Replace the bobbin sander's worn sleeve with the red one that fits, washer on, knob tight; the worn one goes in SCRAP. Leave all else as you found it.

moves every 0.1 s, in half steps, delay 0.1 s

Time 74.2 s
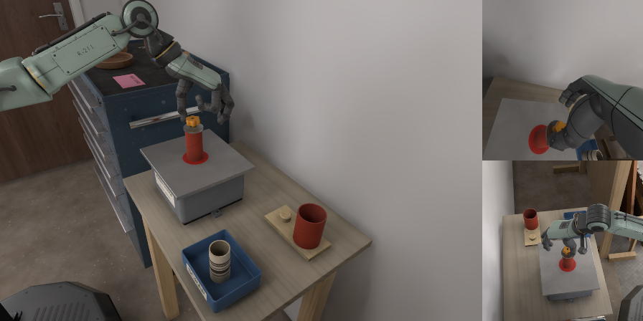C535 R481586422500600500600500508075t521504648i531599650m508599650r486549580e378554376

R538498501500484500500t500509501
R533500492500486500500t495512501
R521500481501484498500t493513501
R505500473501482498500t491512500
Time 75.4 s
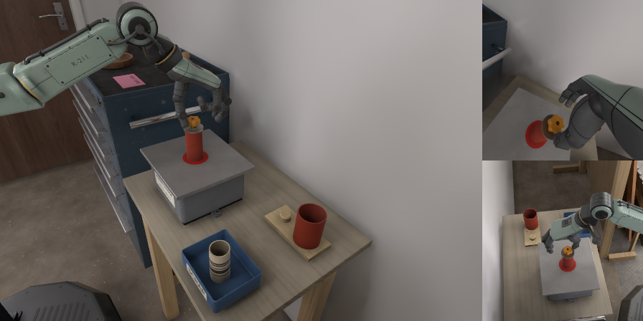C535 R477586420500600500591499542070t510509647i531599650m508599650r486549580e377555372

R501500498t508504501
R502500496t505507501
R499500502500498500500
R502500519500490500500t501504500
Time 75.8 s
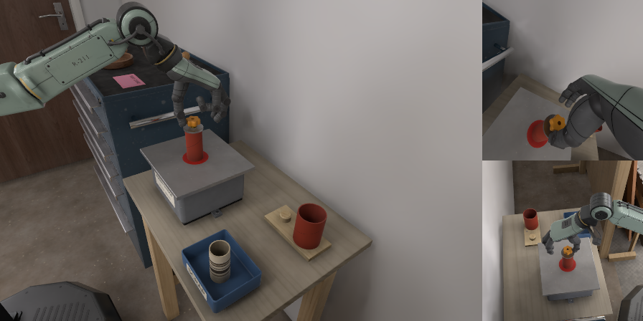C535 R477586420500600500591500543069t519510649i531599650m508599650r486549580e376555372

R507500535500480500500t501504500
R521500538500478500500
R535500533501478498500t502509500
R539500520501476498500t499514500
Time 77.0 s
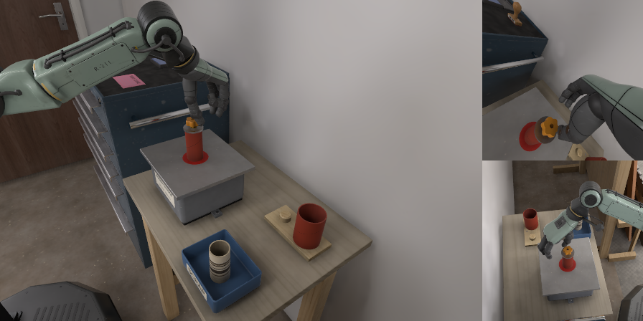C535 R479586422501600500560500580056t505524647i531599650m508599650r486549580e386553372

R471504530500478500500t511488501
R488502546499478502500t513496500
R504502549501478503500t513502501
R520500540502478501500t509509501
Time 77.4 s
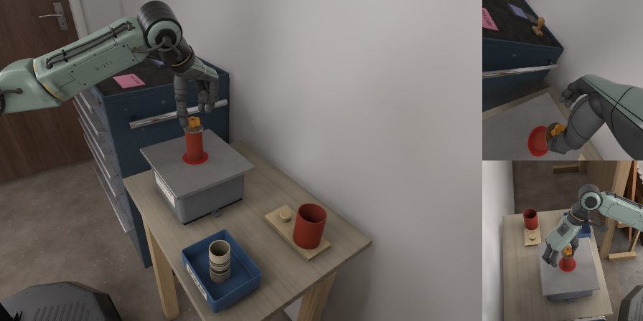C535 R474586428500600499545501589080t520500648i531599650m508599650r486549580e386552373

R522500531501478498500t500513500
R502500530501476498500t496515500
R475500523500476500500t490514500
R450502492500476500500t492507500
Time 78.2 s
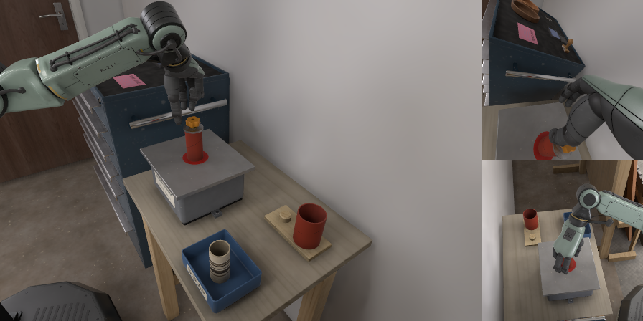C535 R465586426501600500511499599065t520515648i531599650m508599650r486549580e387552373

R551502452499480502500
R537500476499488502500
hold
R498498499
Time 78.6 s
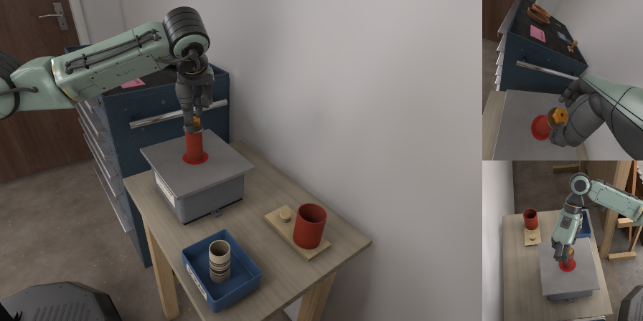C535 R473587418500600501500499600065t519514648i531599650m508599650r486549580e396548370

R498498499
Rt500502500i500498500m500498500
Rt500506500i500494500m500494500
Rt500509500i500491500m500491500
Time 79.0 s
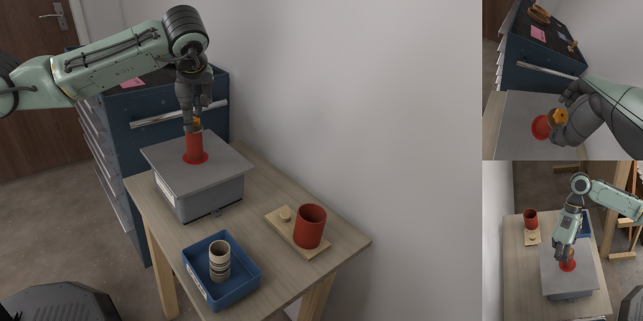C535 R473586418500600500500500600064t519515648i531598650m508598650r486549580e396548370

Rt500511500i500490500m500490500
Rt500510500i500489500m500489500
Rt500509500i500489500m500489500
Rt500509500i500489500m500489500
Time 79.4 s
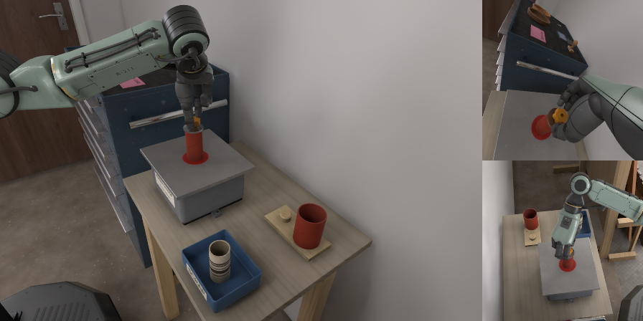C535 R473586418500600500500500600038t520527648i531585650m508585650r486549580e396548370

Rt500509500m500489500
Rt500497500i500494500m500500499
Rt500507498i499495498m500496497r500500499
Rt502522493i498489496m499489495r500500497
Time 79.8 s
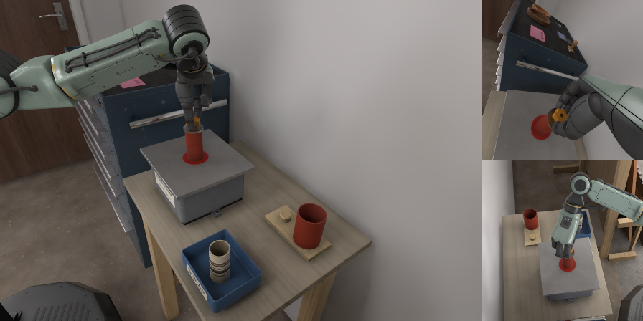C535 R473586418500600500500500600029t519530649i531577651m508579650r486549580e396548370

Rt504535488i497484494m499483493r500500496
Rt503527491i498487496m499487495
Rt503524493i498488497r500500497
Rt503527491i498486496m499486495r500500497
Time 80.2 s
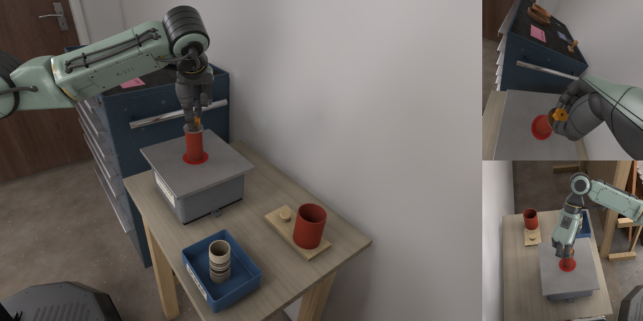C535 R473586418500600500500500600025t520533648i531576650m508578649r486549576e396548370

Rt503531489i497484495m500484494r500500497
Rt504535487i497483494m500483493r500501497
R500500500500506500500r500501497
R500500500500526500500r500501497
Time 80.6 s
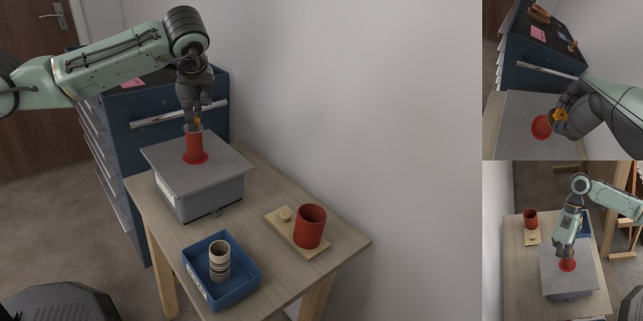C535 R473586418500600500500500600025t520533648i531576650m508578649r486549572e396548370

R500500500500544500500r500501497
R500500500500552500500
R500500500498556499500t503529490i497485495m499485494r500501498
R500500500498556499500r500501498
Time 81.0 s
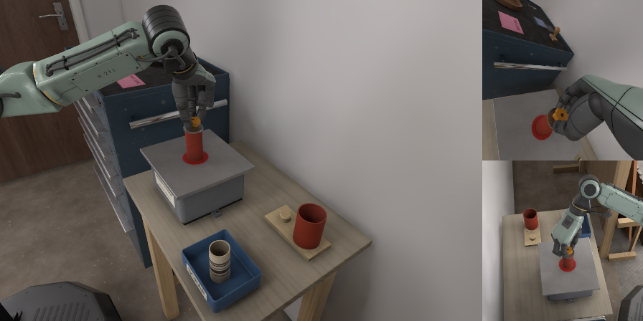C535 R473586418499600500533500594025t519533648i531576650m508578649r486551569e388552369

R498500499500554500500
R498500499500554500500t503526492i498487496m499487495
R501500498500554500500
R499500497498554499500t505529490i498485495m499485494
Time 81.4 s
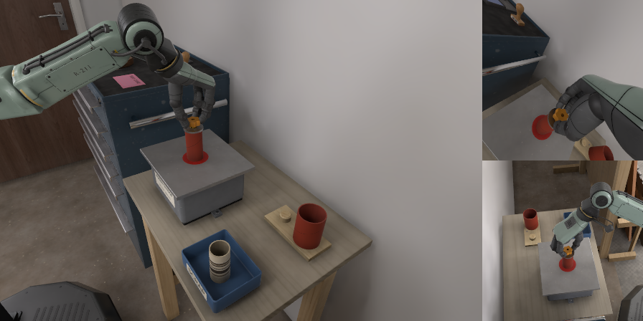C535 R472586418499600500569500572025t518533648i531576650m508578650r486551567e378555369

R499500497498552499500t506533488i497484494m500483493
R501500498500538500500t508534487i497483493m500482492
R500500496500526500500i497483494
R500500496498520499500
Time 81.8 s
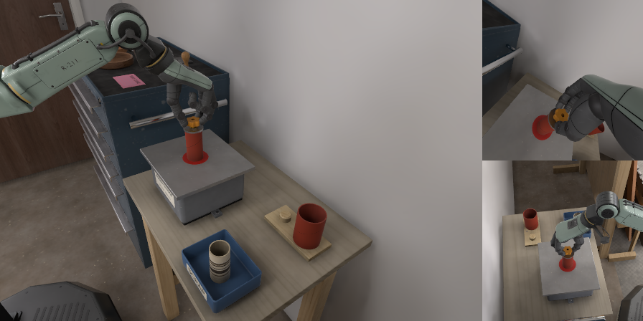C535 R472587418500600501589500546024t515533648i532575649m509579650r486551567e372557369

R499500497498520499500t510534487i496484494m498481492
R499500497499520502500
R500500496499522502500
R500500496499536502500t512534488
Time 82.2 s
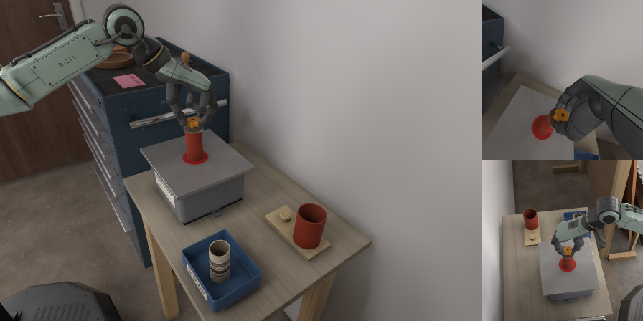C535 R472587419500600501594500533024t515534648i532575650m508579650r486551567e371557370

R500500496499548502500
R500500496500540500500
R498500495498528499500t514534487m499480492
R499498497500500500500
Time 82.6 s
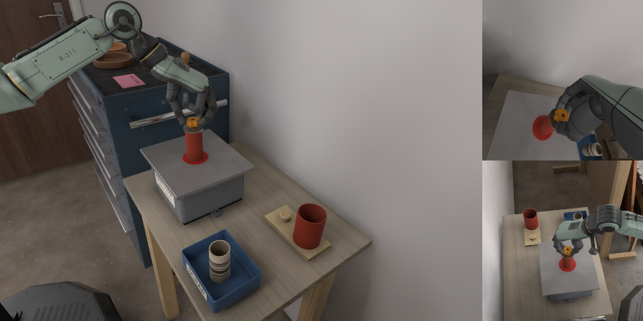C535 R473587419501600501600499507024t513534648i532575649m508580650r486551567e371557372

hold
Rt516535487
hold
hold
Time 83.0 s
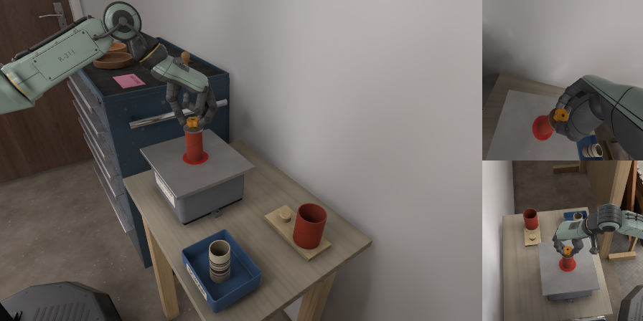C535 R473587419501600501600499510025t515534648i531575649m508579650r486551567e371557372

Rt514531490i497485495m499482493
R501496498t507515496i498493498m500492497
Rt499500500i500501500m500499500
R499496497500502500500t500499500m500501500
Ri500501500
R498496499t501500500m500501500
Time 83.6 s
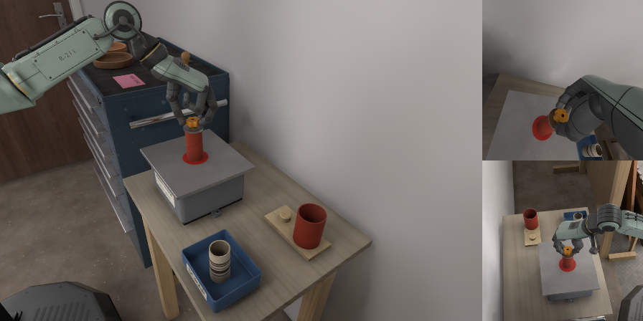C535 R473586419501600501600499510028t514531648i532577650m508581650r486551567e371557372

R500482500t501499500i499501500m500501500
R500464500t502495500i499506500m500505500r500499502
R498442499t503492500i499511499m500508499r500498506
R496426498499500502500t503490501i500512500m500510500r500497508
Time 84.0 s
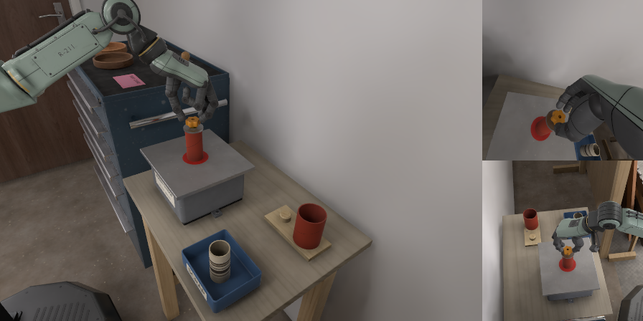C535 R473582418501600501600499509032t515530648i531580650m508583650r486551567e372556372

R489416495t503490501i500511500m500510500r500498508
R479416489t502490500i500510500m500510500r500499506
R464430482t501491500i500509500m500509500r500500504
R454450476m500505500
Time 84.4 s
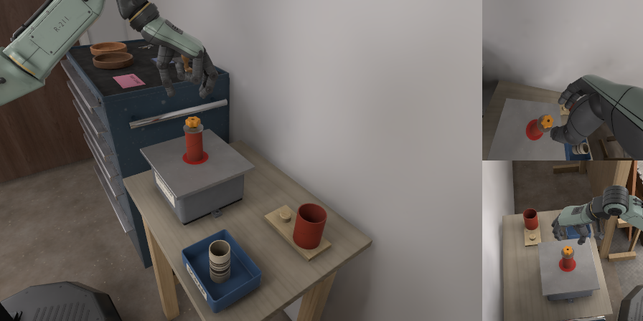C535 R470564417501600501600499509058t519517649i531595650m508596650r486548577e377555375

R452472476498500504500r500500502
R457488478r500500501
R475498487
hold
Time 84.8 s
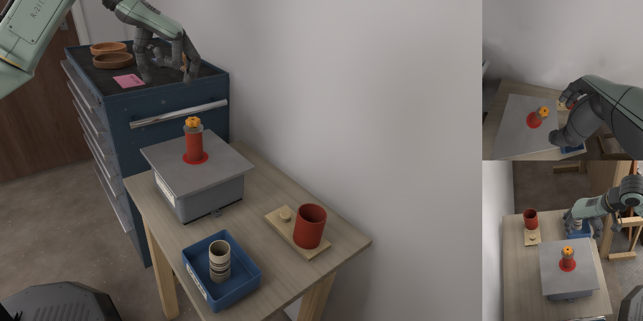C535 R460557412500600501600500509070t519512649i531600650m508601650r486548580e374556373

R500502500
R500500500
hold
hold
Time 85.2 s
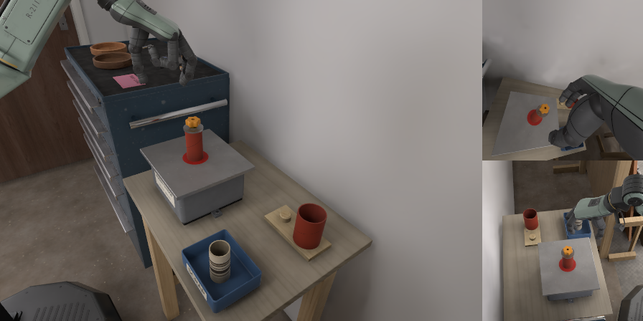C535 R459557411499600500600501509070t519511649i531600650m508601650r486548580e373556373

hold
hold
hold
hold
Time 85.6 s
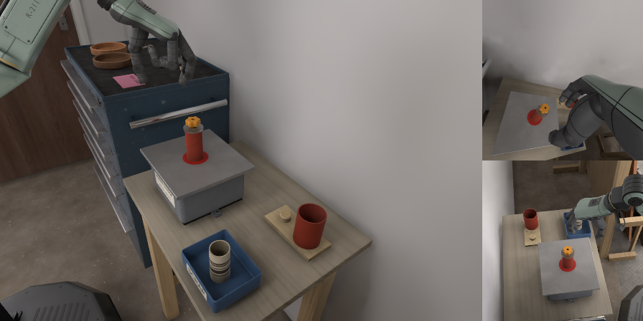C535 R459557411499600500600501509070t519511649i531600650m508601650r486548580e373556373

hold
hold
hold
hold
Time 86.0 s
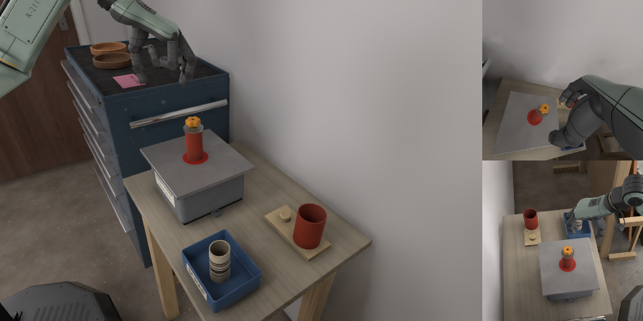C535 R459557411499600500600501509070t519511649i531600650m508601650r486548580e373556373

done
